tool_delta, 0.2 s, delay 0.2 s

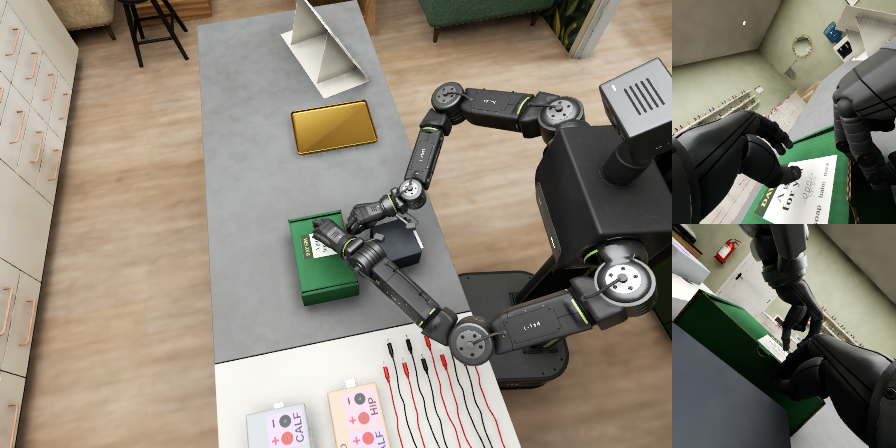R -1 1088 601, -53 83 -17, -79 -56 -25, 0, tips 13 34 104, 20 41 105, 5 41 105, -8 35 51, -18 34 46. L -81 1047 582, -38 85 37, 61 53 -59, 23, tips 13 -20 105, 20 -56 105, 5 -56 105, -8 -34 56, -18 -33 50. Base. Camera 1156, -4 86 50, 100 4 0

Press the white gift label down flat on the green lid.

R500500501t500504499i499498500m500498499r500500500l500500500 L427496514500500500498t500498499i500500500m500500500l500500500 B500500500
